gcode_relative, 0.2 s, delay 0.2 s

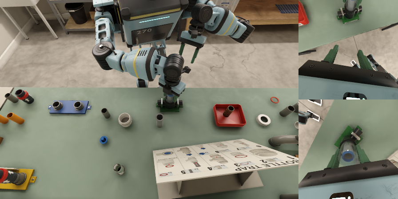R 588 -29 89, 1 0 -100, 80 59 0, 48. L 429 101 159, 31 -32 -90, -71 -70 0, 60. Base. Camera 980 -194 738, -53 8 -85, 23 97 -5

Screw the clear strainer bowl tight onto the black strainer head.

T1 G91 G1 X0.3 Y0.1 Z-0.1 A0.0 B-0.1 C-19.2 S58.8
